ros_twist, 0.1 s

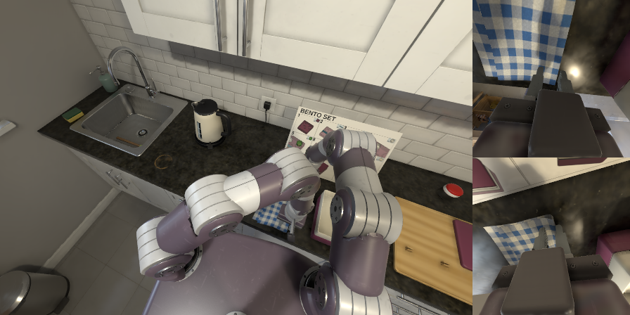R 510 -167 21, 0 0 -100, -20 -98 0, 19. L 297 -124 21, 0 0 -100, -21 -98 0, 32. Base. Camera 14 17 828, 57 15 -81, 25 -97 0

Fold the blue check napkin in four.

right_twist: {linear: {x: -0.002, y: -0.024, z: 0.017}, angular: {x: 0.00, y: 0.00, z: 0.00}}
right_gripper: {position: 0.036}
left_twist: {linear: {x: -0.004, y: -0.020, z: 0.010}, angular: {x: 0.00, y: 0.00, z: 0.00}}
left_gripper: {position: 0.041}
cmd_vel: {linear: {x: 0.000, y: 0.000}, angular: {z: 0.00}}
